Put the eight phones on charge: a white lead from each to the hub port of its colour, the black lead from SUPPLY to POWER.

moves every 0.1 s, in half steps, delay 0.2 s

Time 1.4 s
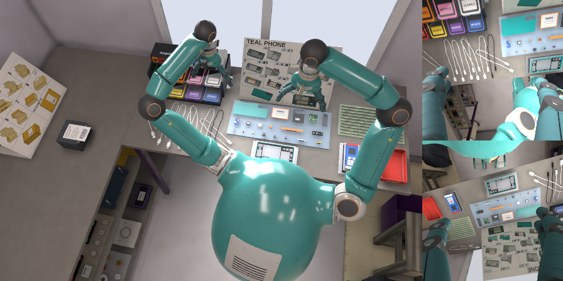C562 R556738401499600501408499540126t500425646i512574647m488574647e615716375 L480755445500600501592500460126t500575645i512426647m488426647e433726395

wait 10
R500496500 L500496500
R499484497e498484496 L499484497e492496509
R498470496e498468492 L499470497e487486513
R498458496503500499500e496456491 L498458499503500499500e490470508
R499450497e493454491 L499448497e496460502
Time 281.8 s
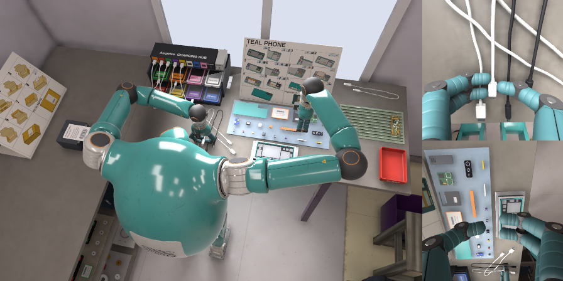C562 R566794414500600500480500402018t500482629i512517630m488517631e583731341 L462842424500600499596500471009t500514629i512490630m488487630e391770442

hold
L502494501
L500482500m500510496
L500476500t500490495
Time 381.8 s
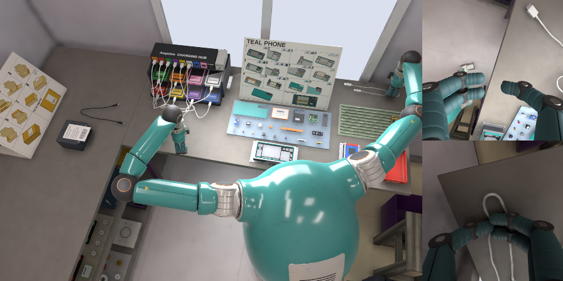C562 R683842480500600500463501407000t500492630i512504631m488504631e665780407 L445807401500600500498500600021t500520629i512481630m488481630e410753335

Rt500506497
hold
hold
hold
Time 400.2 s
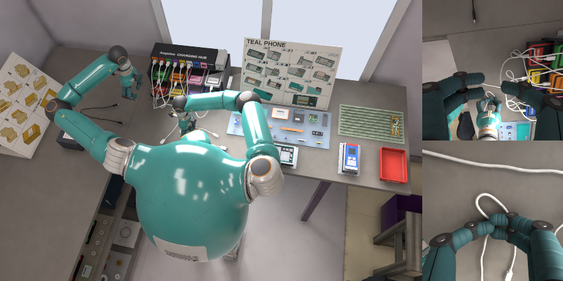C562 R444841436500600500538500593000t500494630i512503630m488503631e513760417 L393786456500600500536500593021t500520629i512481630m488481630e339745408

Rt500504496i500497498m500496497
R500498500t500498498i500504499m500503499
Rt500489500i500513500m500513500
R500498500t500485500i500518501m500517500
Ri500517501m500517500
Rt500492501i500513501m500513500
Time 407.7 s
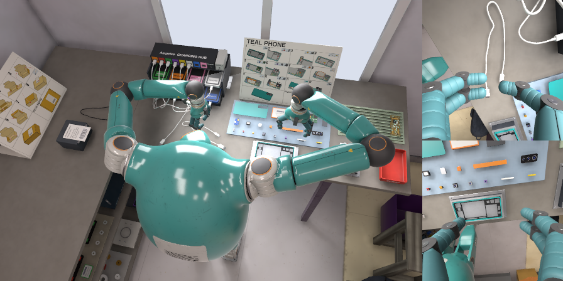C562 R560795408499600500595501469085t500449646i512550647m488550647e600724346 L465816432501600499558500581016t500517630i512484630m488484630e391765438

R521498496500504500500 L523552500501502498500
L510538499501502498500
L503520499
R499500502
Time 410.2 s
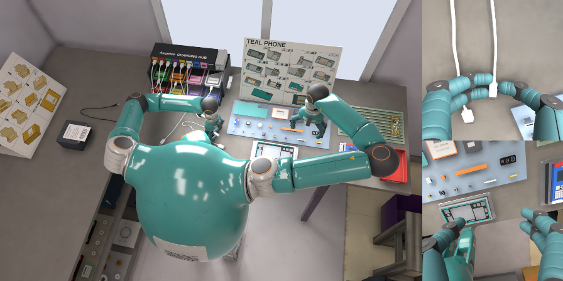C562 R570794406500600500592500462085t500449646i512550647m488550647e600722340 L475842433502600499560500580008t500515629i512492630m488487630e400778435

L500480500i500509496
L502474501m500510496
L500476500m500510495
L500486500t500488493i500510495
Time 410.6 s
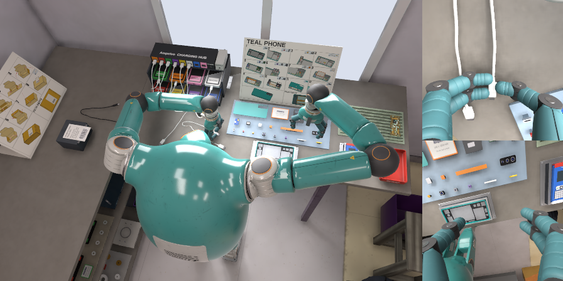C562 R570794406500600500592500462085t500449646i512550647m488550647e600722340 L475839433502600499560500580005t500512628i512492630m488488630e400777435

L500496500m500511495
hold
hold
L500488512500490500500
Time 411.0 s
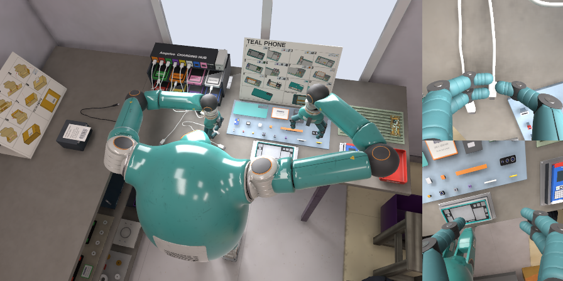C562 R570794406500600500592500462085t500449646i512550647m488550647e600722339 L475837433502600499560500580004t500512629i512493630m488489630e400776436

L502474524500478500500
L501458540502462501500
L501450549501448503500
L498448555502436501500
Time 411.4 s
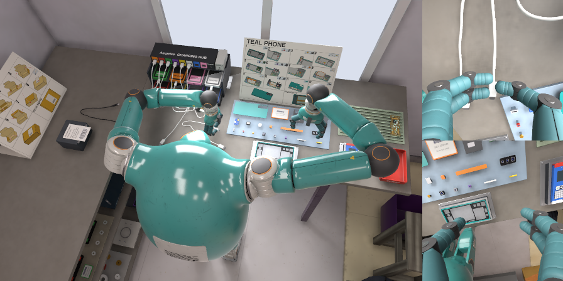C562 R570794406500600500592500462085t500449646i512550647m488550647e600722339 L475833436502600499550500586004t500512629i512493630m488489631e400775436

L496452554502432501500
L492460553500430500500
L488466556500428500500
L484474558501428503500
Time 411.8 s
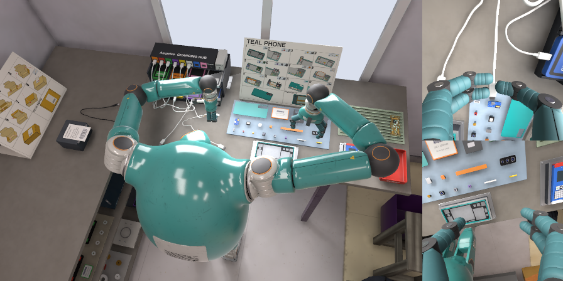C562 R570794406500600500592500462085t500449646i512550647m488550647e600722339 L475822448501600501504499600004t500512629i512493630m488489631e400770438

L481480556501430503500
L478484557502430501500
L473488556503430502500
L468492558501430503500
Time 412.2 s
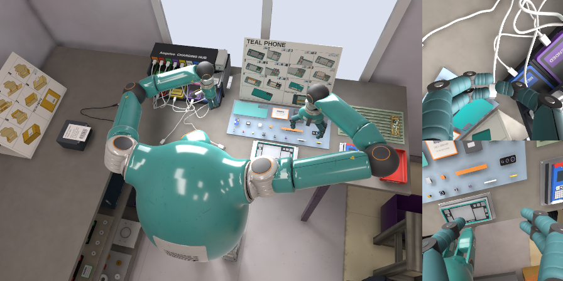C562 R570794406500600500592500462085t500449646i512550647m488550647e600722339 L471816461500600501452499588004t500512629i512493630m488489631e400767439

L461496558501430503500
L448502555502432501500
L438510549502434501500
L439522540500452500500
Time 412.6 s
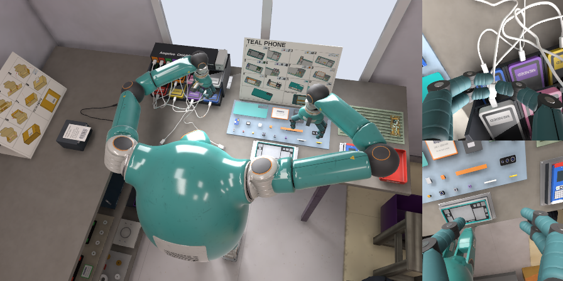C562 R570794406500600500592500462085t500449646i512550647m488550647e600722339 L463815473498600501414498551004t500512629i512493630m488489631e399765439

L447528531500470500500
L462526521500486500500
L477522514
L489512507502500501500
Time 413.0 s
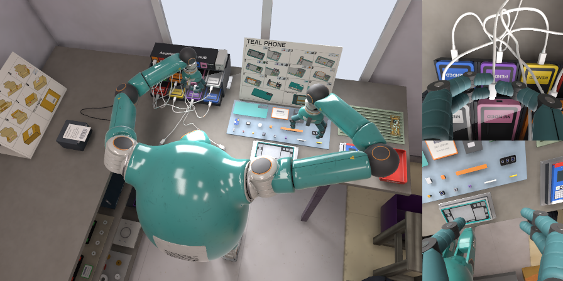C562 R570794406500600500592500462085t500449646i512550647m488550647e600722339 L451819482498600500402498520004t500512629i512493630m488489631e392767438

hold
L500500500500500500500
L500502500
hold
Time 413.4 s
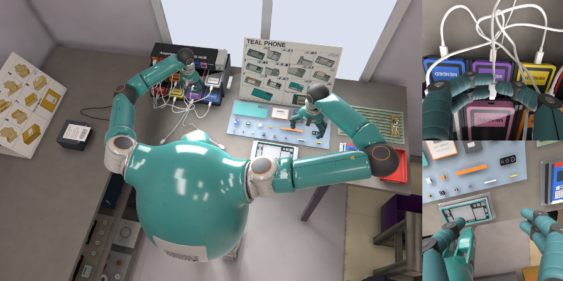C562 R570794406500600500592500462085t500449646i512550647m488550647e600722339 L449821483498600501402497520004t500512629i512493630m488489631e391768437

hold
hold
hold
hold
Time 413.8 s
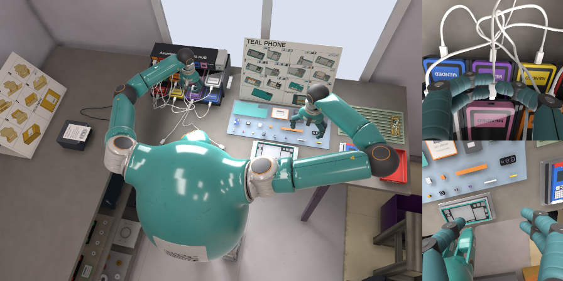C562 R570794406500600500592500462085t500449646i512550647m488550647e600722339 L449822483498600501402498520004t500512629i512493630m488489631e391768437

hold
hold
hold
hold
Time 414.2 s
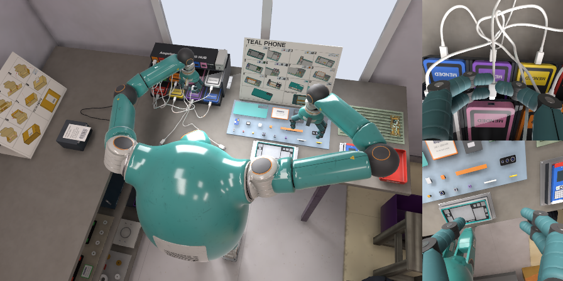C562 R570794406500600500592500462085t500449646i512550647m488550647e600722340 L449822483498600501402498520004t500512629i512493630m488489631e391768437

hold
hold
hold
hold
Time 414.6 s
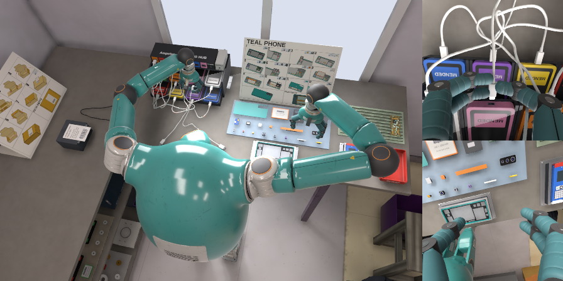C562 R570794406500600500592500462085t500449646i512550647m488550647e600722340 L449822483498600501402498520004t500512629i512493630m488489631e391768437

hold
L501500505497502498500
L502500513496504495500t500487492i500511494m500511494
L503498514496504495500
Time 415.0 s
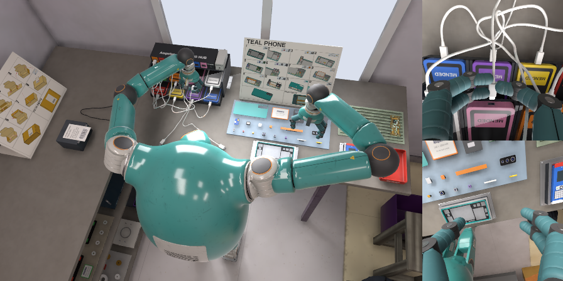C562 R570794406500600500592500462085t500449646i512550647m488550647e600722340 L449822483498600500402498520004t500512629i512493630m488489631e391768437

L504498512
L504498512500500500500
L502498513
L501498514
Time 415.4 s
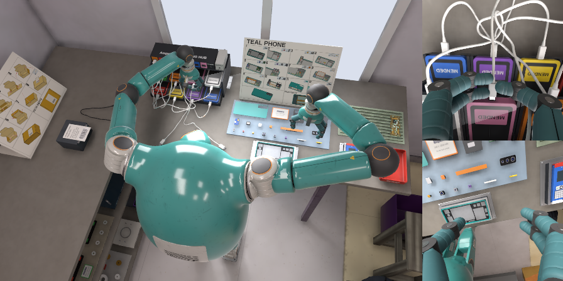C562 R570794406500600500592500462085t500449646i512550647m488550647e600722340 L449821485500600498402501522004t500512629i512493631m488489631e393767438

L502498515
L503500518
L504498521
hold
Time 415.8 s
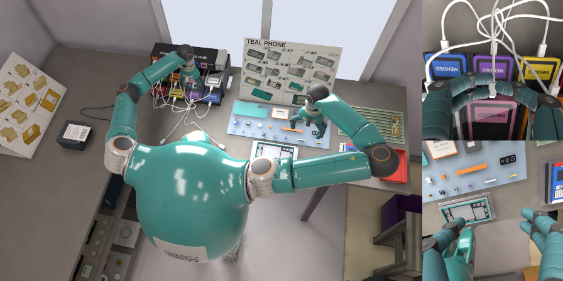C562 R570793406500600500592500462085t500449646i512550647m488550647e600722339 L449821486500600497402501522004t500512629i512493631m488489631e394767438

L502500513
hold
hold
L501500505t500488492i500510493m500510494
L500500500t500495496i500502496m500504497
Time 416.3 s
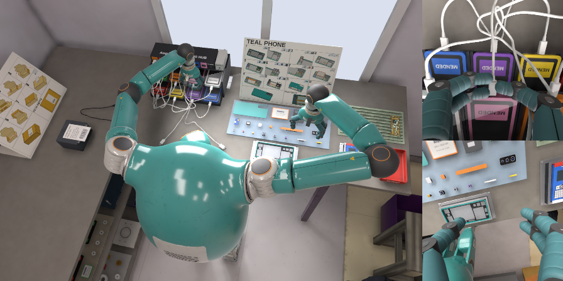C562 R570793406500600500592500462085t500449646i512550647m488550647e600722339 L450821487500600497403501522004t500512629i512492632m488489631e395766438

L499502497t500504500i500493498m500496499
L499498497t500507501i500490499m500493500
L499482495t500508501i500489500m500493500
L500460488500502500500t500507501i500494501
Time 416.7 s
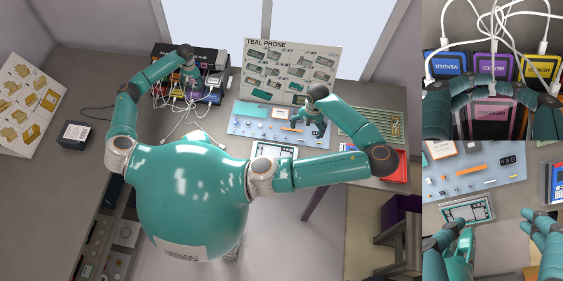C562 R570794407500600500592500462085t500449646i512550647m488550647e600722340 L450821487500600498403501522005t500512629i512491630m488488630e394767438

L504438474500512500500m500498500
L506424459500528500500t500502500
L494440443500550500500t500499500e462466498
L482466433500568500500e447470492
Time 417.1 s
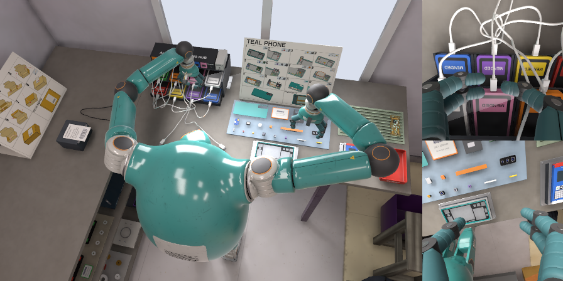C562 R570794406500600500592500462085t500449646i512550647m488550647e600722340 L450813484500600498403501526021t500520630i512482630m488482630e392764439

L473484432498574499500t500498500
L472496437498576499500
L473500444498576499500
L473500447498576499500
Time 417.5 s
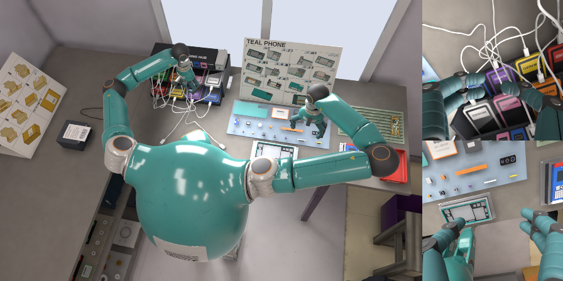C562 R570794406500600500592500462085t500449646i512550647m488550647e600722339 L447804470500600499425500566021t500520630i512482631m488482630e381758437

L476498451499576497500
L476500451499576497500
L477500453498576499500
L476500455498578499500
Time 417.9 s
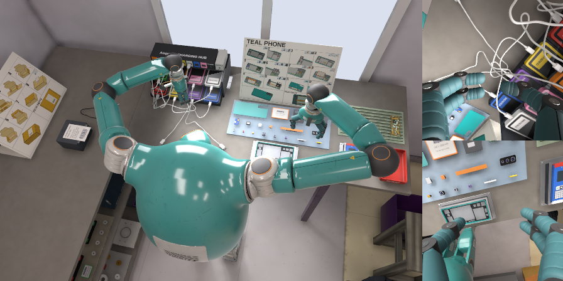C562 R570794406500600500592500462085t500449646i512550647m488550647e600722340 L441804458500600500475500597020t500519630i512482631m488482630e372757433

L476500455499578497500
L476504455499576497500
L475510457498576499500
L472514460498578499500
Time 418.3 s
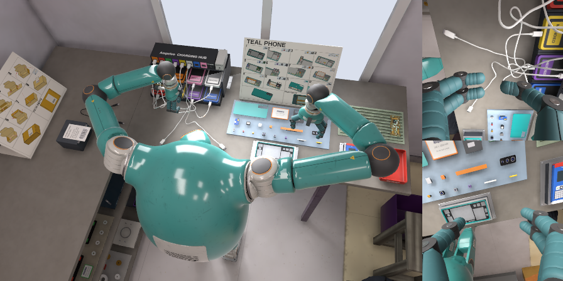C562 R570794406500600500592500462085t500449646i512550647m488550647e600722339 L435804448501600499533500595020t500519630i512482631m488482630e364756429

L471520462498576499500
L470524464498576499500
L470530468498576499500
L470536473498578499500
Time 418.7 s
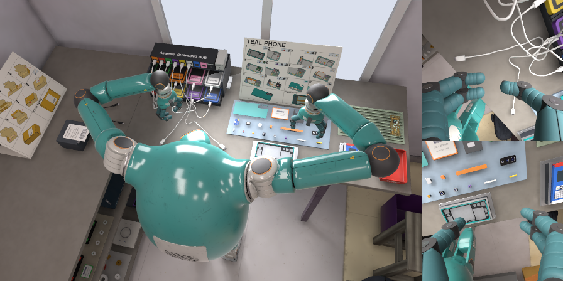C562 R570794406500600500592500462085t500449646i512550647m488550647e600722339 L429807439501600498579500561020t500519630i512482631m488482630e356756425

L469540474498576499500
L467542473498576499500
L465546472498578499500e470512468
L464548474498574499500
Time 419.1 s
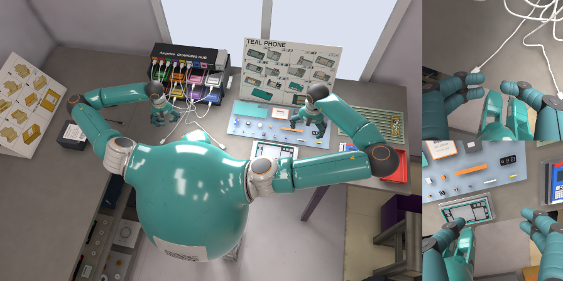C562 R570794406500600500592500462085t500449646i512550647m488550647e600722339 L423815433500600497600501507020t500519630i512482631m488482630e350757419

L469550477498566499500
L475550480500556500500
L487544487500542500500
L494534494500526500500
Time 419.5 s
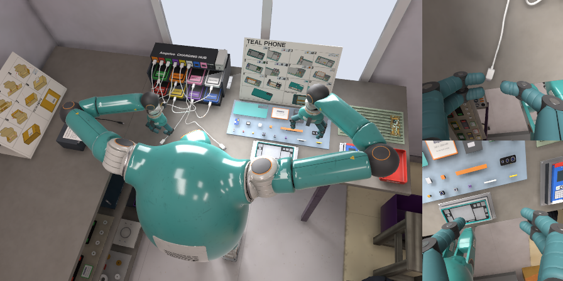C562 R570794406500600500592500462085t500449646i512550647m488550647e600722339 L415825427498600496589500454020t500519630i512482631m488482630e344759412

L498520499500514500500
hold
hold
hold
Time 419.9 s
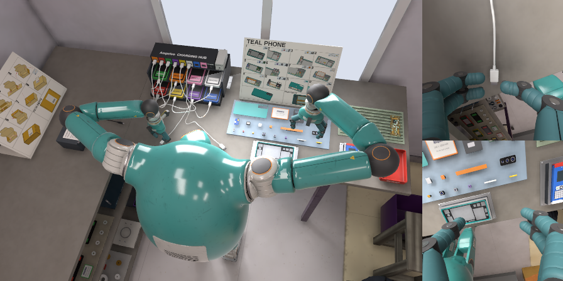C562 R570794406500600500592500462085t500449646i512550647m488550647e600722339 L413833425497600497576500435020t500519630i512482631m488482630e343762411

L503518499500494500500
L504538500500492500500
L503542499501492498500
L501536498501492498500
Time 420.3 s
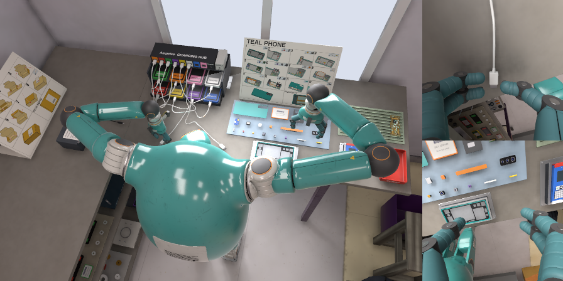C562 R570794406500600500592500462085t500449646i512550647m488550647e600722339 L414836425497600497578500437020t500519630i512482631m488482630e344763411

L501522498
hold
hold
L500502500t500496500i500504501m500504500
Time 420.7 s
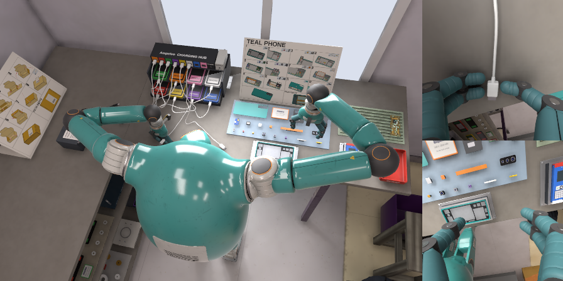C562 R570794406500600500592500462085t500449646i512550647m488550647e600722340 L414842425498600497580500440020t500519630i512482630m488482630e344768410

Lm500505500
Lt500496500i500504501
Lt500497500i500504501m500505500
L500502500t500502500i500504501m500500499
Li500504501m500499500
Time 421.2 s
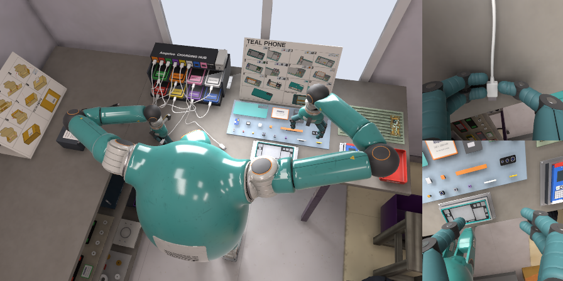C562 R570794406500600500592500462085t500449646i512550647m488550647e600722340 L414842425498600497580500440012t500515630i512486630m488485631e344768410

Li500505500m500499500
Li500504500
Li500504500
L500500500i500504501
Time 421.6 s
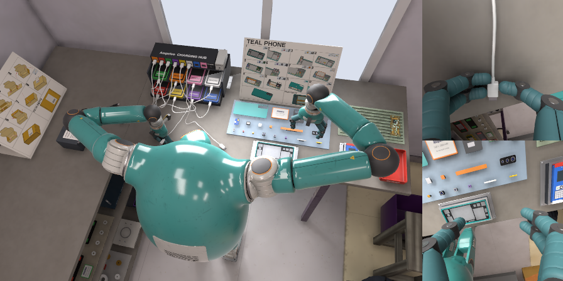C562 R570794406500600500592500462085t500449646i512550647m488550647e600722340 L414842425498600497580500440012t500517629i512491630m488485631e344768410

L500490500t500497499i500501500m500502499
L500480500t500491496i500504497m500506497
L500476500t500489494i500506495m500508496
L500478500t500492496i500505496m500506497
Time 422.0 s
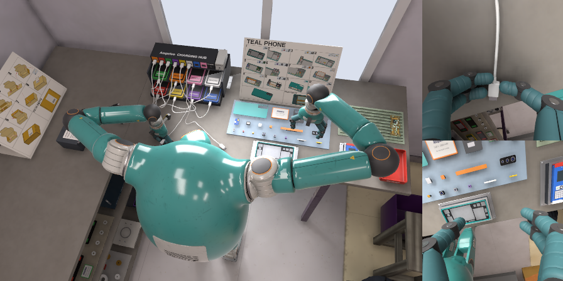C562 R570794406500600500592500462085t500449646i512550647m488550647e600722340 L414841425498600497580500440010t500517629i512493631m488486630e344767410

L500486500t500491496i500507497m500507498
hold
Lt500491495m500507497
Lt500490494i500508495m500508496
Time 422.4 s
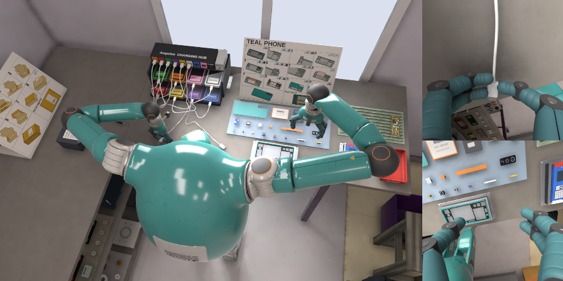C562 R570794406500600500592500462085t500449646i512550647m488550647e600722339 L414837425498600497580500440008t500515629i512493630m488487630e344765410

L502498501500498500500t500489494m500509496
L510484503500490500500i500509495
L520468505500478500500
L534450506500458500500
